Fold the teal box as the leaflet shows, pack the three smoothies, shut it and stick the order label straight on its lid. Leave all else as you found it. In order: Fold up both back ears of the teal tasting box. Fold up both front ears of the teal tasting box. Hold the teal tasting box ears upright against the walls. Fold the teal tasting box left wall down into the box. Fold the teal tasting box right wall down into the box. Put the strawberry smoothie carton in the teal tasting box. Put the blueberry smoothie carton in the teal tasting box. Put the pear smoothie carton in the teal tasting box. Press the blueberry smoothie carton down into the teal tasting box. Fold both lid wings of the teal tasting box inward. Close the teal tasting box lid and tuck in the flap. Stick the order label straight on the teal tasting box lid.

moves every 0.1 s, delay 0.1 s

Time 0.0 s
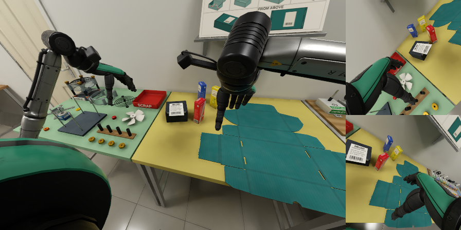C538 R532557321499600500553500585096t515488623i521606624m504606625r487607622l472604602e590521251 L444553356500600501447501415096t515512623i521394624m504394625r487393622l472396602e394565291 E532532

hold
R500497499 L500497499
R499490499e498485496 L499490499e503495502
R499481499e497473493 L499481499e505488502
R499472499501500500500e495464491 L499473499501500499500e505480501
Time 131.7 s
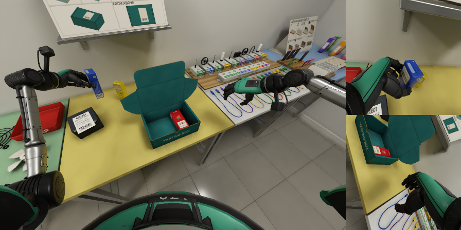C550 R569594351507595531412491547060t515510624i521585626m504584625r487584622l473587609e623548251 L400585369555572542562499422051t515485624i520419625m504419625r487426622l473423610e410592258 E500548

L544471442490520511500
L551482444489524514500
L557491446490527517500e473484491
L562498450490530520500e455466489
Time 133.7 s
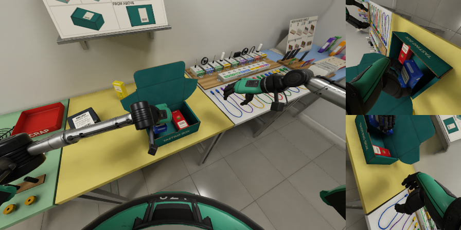C550 R569594351507595531412491547060t515510624i521585626m504584625r487584622l473587609e623548251 L481608331456576549412475459051t516485624i521419625m504419625r487426622l473423610e400573275 E500548

L500537500
L501527500
L500518499t499486498i500509499
L500509500
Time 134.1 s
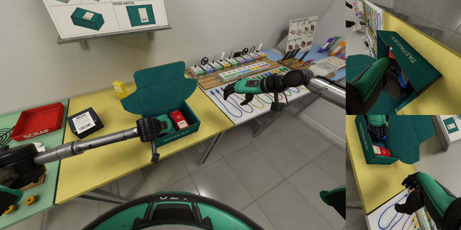C550 R569594351507595531412491547060t515510624i521585626m504584625r487584622l473587609e623548251 L481624331456576549412475459051t516485624i521419625m505419625r487426622l473423610e401577271 E500548

L500506499
hold
hold
L499503500
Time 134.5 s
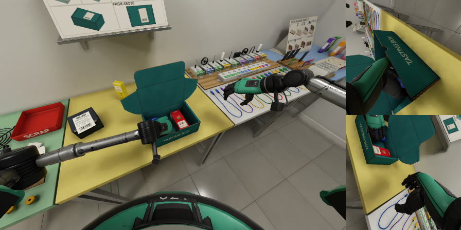C550 R569594351507595531412491547060t515510624i521585626m504584625r487584622l473587609e623548252 L481626332457575550412476459051t515486624i521420625m504420625r487427622l473423610e401578270 E500548

hold
hold
L500499500500500500500
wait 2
L500500500
hold
L500499500500500500500
hold
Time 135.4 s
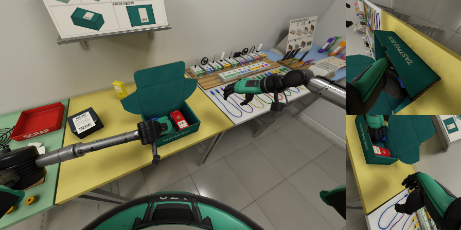C550 R569594351507595531412491547060t515510624i521585626m504584625r487584622l473587609e623548251 L481626332457575550412477459051t515486624i521420625m504420625r487426622l473423610e401578270 E500548

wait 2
L500500500t500488499i500506500m500503500
Lt500496500i500502500m500501500
Lt500501500i500499500m500499500
Lt500501500r500498500l500498500
Lt500501500i500498500m500498500r500497500l500497500
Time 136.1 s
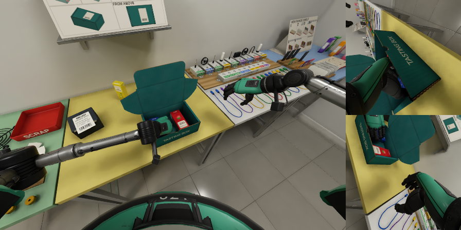C550 R569594351507595531412491547060t515510624i521585626m504584625r487584622l473587609e623548252 L481626332457575550412477459054t515487625i521418625m504419625r487426622l473423610e401578270 E500548

Lt500502500i500498500m500497500r500497500l500497500
Lt500505500i500495500m500495500r500494500l500494500
Lt499505500i500497500m500497500r500489500l500492500
Ll500493500
